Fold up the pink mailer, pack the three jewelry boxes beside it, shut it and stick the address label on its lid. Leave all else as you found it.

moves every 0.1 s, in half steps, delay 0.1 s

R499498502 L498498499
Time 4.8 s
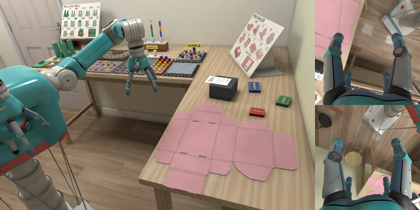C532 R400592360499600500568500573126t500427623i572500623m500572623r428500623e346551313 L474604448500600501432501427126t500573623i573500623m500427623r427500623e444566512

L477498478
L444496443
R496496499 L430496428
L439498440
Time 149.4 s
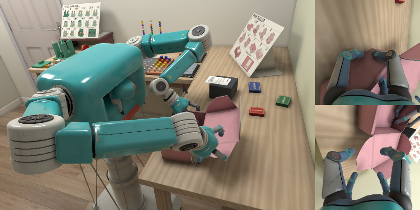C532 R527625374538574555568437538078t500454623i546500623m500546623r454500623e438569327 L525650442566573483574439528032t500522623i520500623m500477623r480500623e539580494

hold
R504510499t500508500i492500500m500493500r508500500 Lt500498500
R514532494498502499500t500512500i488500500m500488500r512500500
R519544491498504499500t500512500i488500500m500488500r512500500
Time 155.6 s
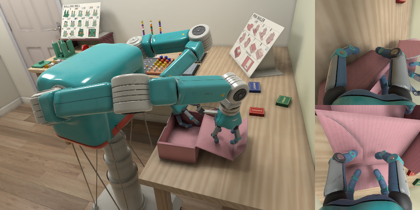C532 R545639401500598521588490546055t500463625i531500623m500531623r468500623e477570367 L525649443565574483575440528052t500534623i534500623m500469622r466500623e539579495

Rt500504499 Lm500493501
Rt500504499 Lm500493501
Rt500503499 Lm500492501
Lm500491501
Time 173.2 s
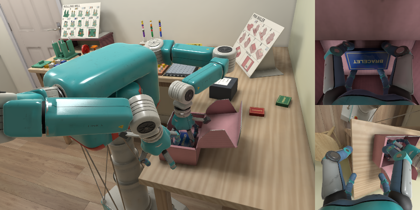C532 R490625371511591539585471543089t500448623i551500623m500551623r449500623e417555331 L510654417500600500546500411088t500551623i548500623m500450623r452500623e559596471

Li510500500m500496500
Li507500500r498500500
L499498502
Li502500500
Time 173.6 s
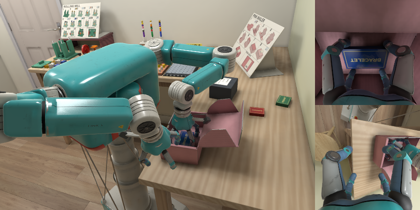C532 R490625371511591539585471543089t500448623i551500623m500551623r449500623e417555331 L510654417500600500546500411094t500554623i557500623m500446623r446500623e558596471

L499496502
L499486502i499500500
L498470501i497500500
L498440499i496500500
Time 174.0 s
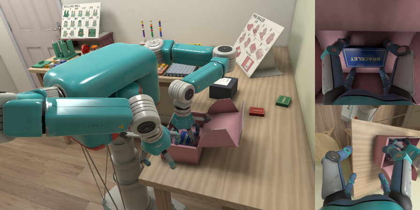C532 R490625371511591539585471543089t500448623i551500623m500551623r449500623e417555331 L511652417500600500546500411094t500554623i558500623m500446623r446500623e559596471

L500414500
L499404502
L498408501
L498442501i499500500
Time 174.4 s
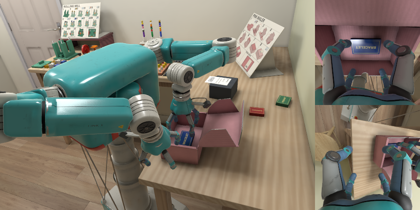C532 R490625371511591539585471543089t500448623i551500623m500551623r449500623e417555331 L511635417500600500546500411094t500554623i554500623m500446623r446500623e559587471

L500478500
L500496500
hold
L501490502500496500500t500502500i502500500m500498500r498500500
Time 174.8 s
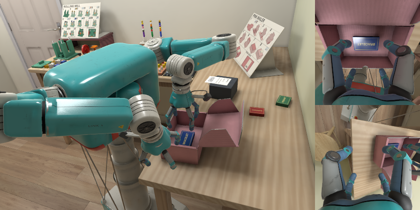C532 R490625371511591539585471543089t500448623i551500623m500551623r449500623e417555331 L511630417500600500546500411095t500554623i554500623m500446623r446500623e558583471

L517454512500472500500
L539416522499446498500t500501500
L565412534499436498500
L584428547500434500500e518456585
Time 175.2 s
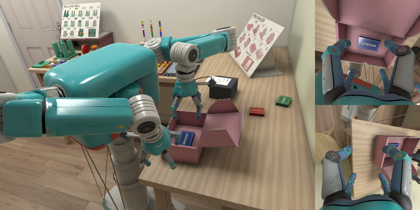C532 R490625371511591539585471543089t500448623i551500623m500551623r449500623e417555331 L517618420501600499567499426098t500556623i555500623m500445623r445500623e559577475

L597446553500432500500e517468595
L601458554501432498500e513480594
L603468554500434500500e507486592
L606476556498434499500
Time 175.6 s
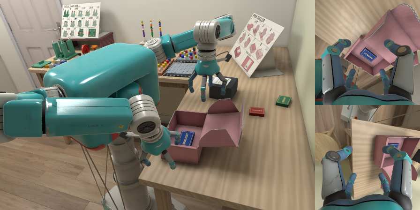C532 R490625371511591539585471543089t500448623i551500623m500551623r449500623e417555331 L538607431501600499595499468098t500556623i556500623m500445623r444500623e563570495

L608484558498434499500
L606488557500434500500
L606494556501434498500
L608500556499434498500
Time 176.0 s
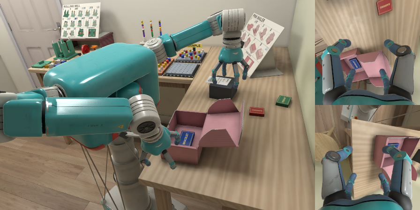C532 R490625371511591539585471543089t500448623i551500623m500551623r449500623e417555331 L564605445501600499597499524098t500556623i556500623m500445623r444500623e563570516

L608504558498434499500
L608510558498434499500
L606516556498434499500e493504529
L604522555498434499500
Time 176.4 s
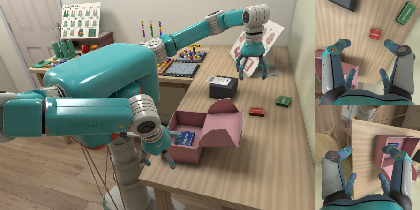C532 R490625371511591539585471543089t500448623i551500623m500551623r449500623e417555331 L585607456502600498578500563098t500556623i556500623m500445623r444500623e562571523

L603526554498432499500
L601536554498432499500
L597548551496434499500
L592560549496434499500
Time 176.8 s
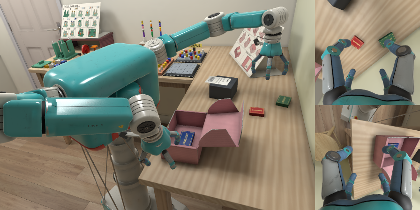C532 R490625371511591539585471543089t500448623i551500623m500551623r449500623e417555331 L607614468502600497537502593098t500556623i556500623m500445623r444500623e562574525

L579574543498434499500
L563586534498438499500
L539578522498456499500e507526490
L517560512498476499500e502520499
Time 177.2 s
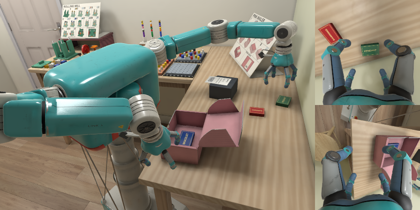C532 R490625371511591539585471543089t500448623i551500623m500551623r449500623e417555331 L624633476503600497488503599098t500556623i556500623m500445623r444500623e564582522

L503530503
L499510502
L498498499
hold
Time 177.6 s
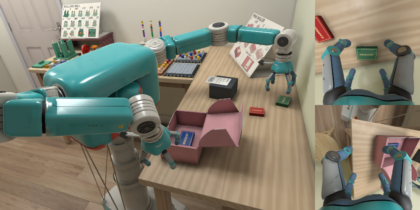C532 R490625371511591539585471543089t500448623i551500623m500551623r449500623e417554331 L625638477504600497485504599098t500556623i556500623m500445623r444500623e564584522

hold
hold
hold
L498494499
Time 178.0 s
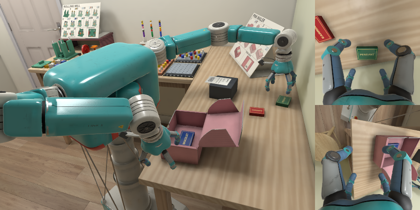C532 R490625371511591539585471543089t500448623i551500623m500551623r449500623e417554331 L625638477504600497485504599098t500556623i556500623m500445623r444500623e564584522

hold
hold
hold
L506514495
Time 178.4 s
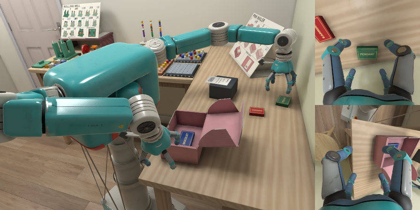C532 R490625371511591539585471543089t500448623i551500623m500551623r449500623e417554331 L624637477504600497485504599098t500556623i556500623m500445623r444500623e564584522

L514532488501500502500
L519540485503500503500
L519536485
L514528490
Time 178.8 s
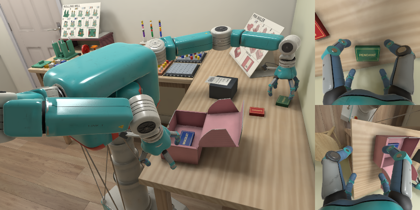C532 R490625371511591539585471543089t500448623i551500623m500551623r449500623e417554331 L628644474502600498485502599098t500556623i556500623m500445623r444500623e566587516

L508522494500498500500
L505524497
L501526498500500500500
L498520499
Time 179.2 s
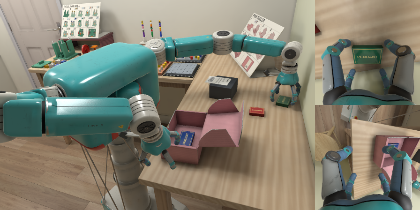C532 R490625371511591539585471543089t500448623i551500623m500551623r449500623e417554331 L630651472502600498484502599098t500556623i556500623m500445623r444500623e566591511

L499512502
L499506502
L498504501
hold
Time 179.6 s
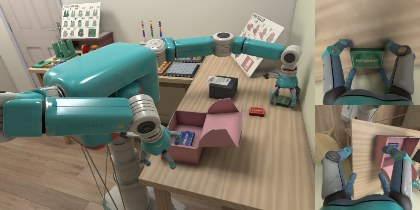C532 R490625371511591539585471543089t500448623i551500623m500551623r449500623e417554330 L630654472502600498484502599098t500556623i556500623m500445623r444500623e566593510

hold
hold
Lt500494500i495500500m500505500r505500500
hold
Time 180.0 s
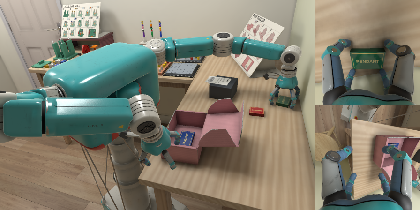C532 R490625371511591539585471543089t500448623i551500623m500551623r449500623e417554330 L629654472502600498484502599096t500554623i555500623m500445623r445500623e566594510

Li495500500
Li495500500m500505500r505500500
Li495500500m500505500r505500500
Lt500499500i495500500m500505500r505500500
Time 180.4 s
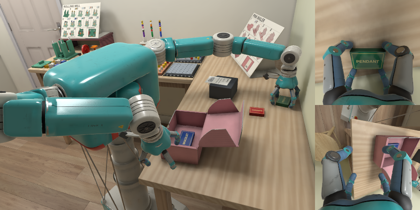C532 R490625371511591539585471543089t500448623i551500623m500551623r449500623e417554330 L629654472502600498484502599086t500550623i550500623m500450623r450500623e566593510

Lt500498500i495500500m500505500r505500500
Lt500497500i495500500m500505500r505500500
Lt500496500i495500500m500505500r505500500
Lt500496500i495500500m500505500r505500500
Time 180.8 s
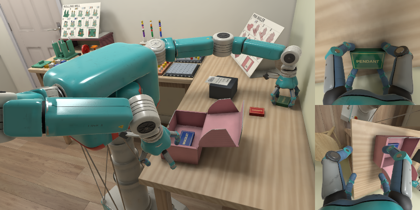C532 R490625371511591539585471543089t500448623i551500623m500551623r449500623e417554331 L629654472502600498484502599079t500548623i544500623m500456623r456500623e566593510

Lt500495500i501500500m500499500r505500500
Lt500495500i501500500m500499500r501500500
Lt500497499i494500499m500506499r505500499
Lt500495500i489500499m500512499r509500499
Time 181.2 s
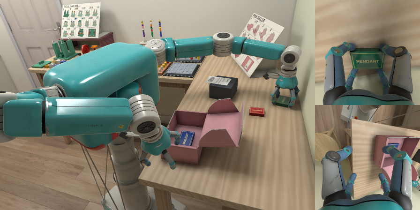C532 R490625371511591539585471543089t500448623i551500623m500551623r449500623e417554331 L629654472502600498484502599075t500544623i545500623m500456623r458500623e566593510

hold
Lt500495500i492500499
Lm500509499
Lt500495499
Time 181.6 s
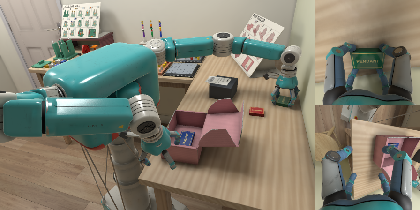C532 R490625371511591539585471543089t500448623i551500623m500551623r449500623e417554331 L629654472502600498484502599072t500544623i542500623m500458623r459500623e566593510

hold
hold
hold
hold
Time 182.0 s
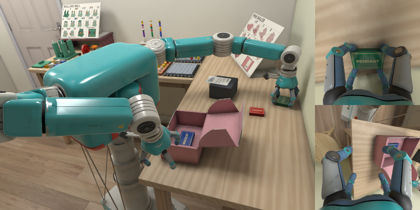C532 R490625371511591539585471543089t500448623i551500623m500551623r449500623e417554330 L629654472502600498484502599072t500544623i542500623m500458623r459500623e566593510

hold
hold
L499488502
L497474503
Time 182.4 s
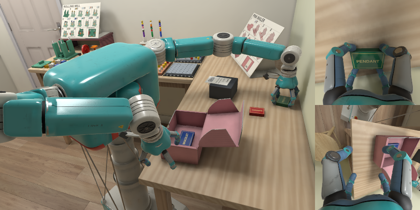C532 R490625371511591539585471543089t500448623i551500623m500551623r449500623e417554330 L629654472502600498484502599072t500544623i542500623m500458623r459500623e566593510

L491454503
L484436505
Re500502500 L474418511e494454534
L469414513
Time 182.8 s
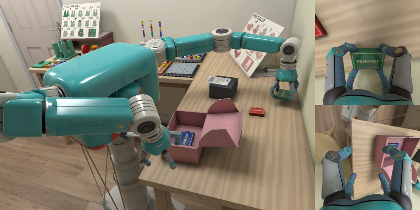C532 R490625371511591539585471543089t500448623i551500623m500551623r449500623e417555331 L626641473502600498484502599072t500544623i542500623m500458623r459500623e566586516

L478442510
L491478503
hold
hold
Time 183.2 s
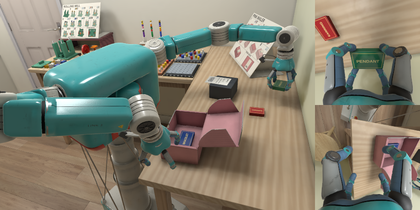C532 R490625371511591539585471543089t500448623i551500623m500551623r449500623e417555331 L624634475502600498484502599072t500544623i542500623m500458623r459500623e565583519

hold
hold
L483452493500512500500
L465408483502526501500
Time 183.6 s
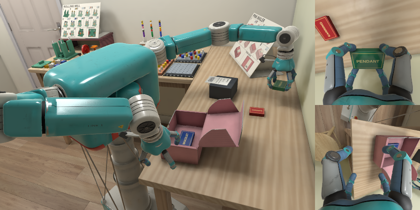C532 R490625371511591539585471543089t500448623i551500623m500551623r449500623e417555331 L623633475502600498485502599072t500544623i542500623m500458623r459500623e565583519

L440398471502530501500
L420416461500530500500
L409436455500530500500m499509499r508499499e488466517
L401448453502530501500m499509499r508499499
